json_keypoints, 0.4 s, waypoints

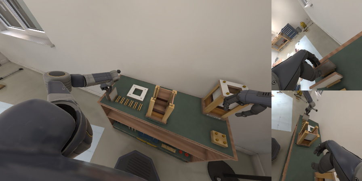R 458 -283 385, 0 -1 -100, 44 90 -1, 28, tips 14 25 125, 24 68 125, 6 69 125, -10 40 66, -21 39 59. L 493 482 130, 0 0 -100, 2 -100 0, 15, tips 15 -31 125, 23 -61 126, 6 -62 126, -10 -40 66, -22 -39 59. Base. Camera 104 32 752, 59 27 -76, 41 -91 0
{"right": {"points": [458.3, -282.3, 505.3, 447.4, -304.5, 385.4, 468.5, -261.6, 385.1], "thumb": [14.4, 25.4, 124.6], "index": [24.2, 67.8, 125.1], "middle": [6.5, 68.6, 125.2], "ring": [-10.1, 39.9, 65.9], "little": [-21.1, 39.3, 59.4]}, "left": {"points": [492.6, 482.1, 249.5, 493.2, 464.6, 129.5, 492.6, 499.8, 129.5], "thumb": [15.2, -31.0, 124.8], "index": [23.3, -60.8, 125.5], "middle": [6.3, -61.7, 125.6], "ring": [-9.5, -40.0, 66.1], "little": [-21.5, -39.4, 59.1]}, "base": [0.0, 0.0, 0.000]}

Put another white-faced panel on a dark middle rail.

{"right": {"points": [457.9, -283.7, 505.1, 447.4, -305.5, 385.1, 468.5, -261.9, 385.1], "thumb": [14.5, 25.5, 124.6], "index": [24.2, 67.9, 125.1], "ring": [-10.1, 39.8, 65.8], "little": [-20.7, 39.4, 59.6]}, "left": {"points": [492.4, 483.6, 241.8, 492.8, 472.8, 121.9, 492.5, 492.8, 121.8], "thumb": [15.3, -40.4, 124.8], "index": [23.4, -51.4, 125.7], "middle": [6.3, -52.0, 125.7], "little": [-21.4, -39.4, 59.2]}, "base": [-0.4, 0.0, -0.001]}
